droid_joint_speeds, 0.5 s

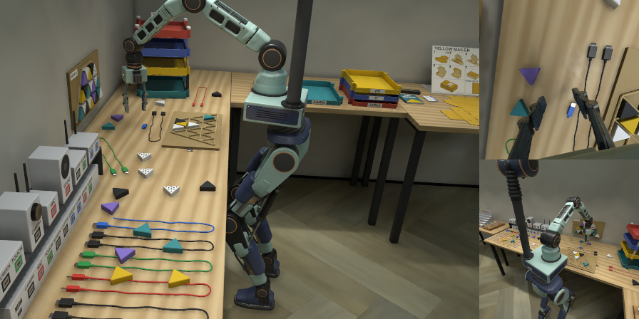R joints -5 54 -11 80 9 46 41, 626 -35 79, 3 -4 -100, -76 -65 1, 64. Torso joints 360. Base. Camera -204 1808 788, 16 -89 -43, -97 -21 7

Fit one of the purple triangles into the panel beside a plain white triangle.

[0.22, 0.68, 0.15, -1.31, -0.08, 0.68, -0.46, 0.54, 0.000, 0.000, 0.000, 0.000]
